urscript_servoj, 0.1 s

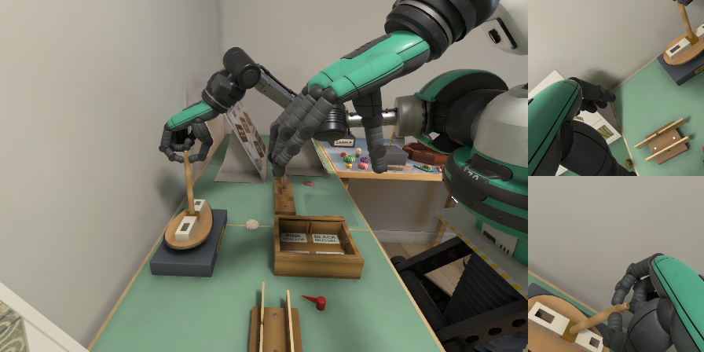R joints 87 16 -54 74 38 -87 42, 683 -60 210, 7 0 -100, 100 1 7, 1, tips 17 34 107, 20 57 108, 6 44 73, -10 41 65, -22 40 58. L joints 105 54 -59 126 78 -104 65, 439 150 303, 0 0 -100, -100 0 0, 96, tips 15 12 123, 21 -106 124, 4 -106 125, -13 -107 122, -28 -104 102. Torso joints 198. Camera 510 427 406, 2 -91 -41, -100 -3 3
servoj([1.5213, 0.2815, -0.9355, 1.2877, 0.6566, -1.5110, 0.7245]) # right
rq_move(252) # right
set_thumb([0.017, 0.034, 0.107]) # right
set_index([0.020, 0.057, 0.108]) # right
set_middle([0.006, 0.044, 0.073]) # right
set_ring([-0.010, 0.041, 0.065]) # right
set_little([-0.022, 0.040, 0.058]) # right
servoj([1.8402, 0.9476, -1.0253, 2.2036, 1.3565, -1.8146, 1.1424]) # left
rq_move(0) # left
set_thumb([0.015, 0.012, 0.123]) # left
set_index([0.021, -0.106, 0.124]) # left
set_middle([0.004, -0.106, 0.125]) # left
set_ring([-0.013, -0.107, 0.122]) # left
set_little([-0.028, -0.104, 0.102]) # left
set_torso([0.198])

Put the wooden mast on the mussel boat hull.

servoj([1.5216, 0.2808, -0.9361, 1.2868, 0.6566, -1.5116, 0.7245]) # right
rq_move(255) # right
set_thumb([0.020, 0.041, 0.104]) # right
set_index([0.020, 0.051, 0.105]) # right
set_ring([-0.010, 0.041, 0.064]) # right
set_little([-0.022, 0.040, 0.057]) # right
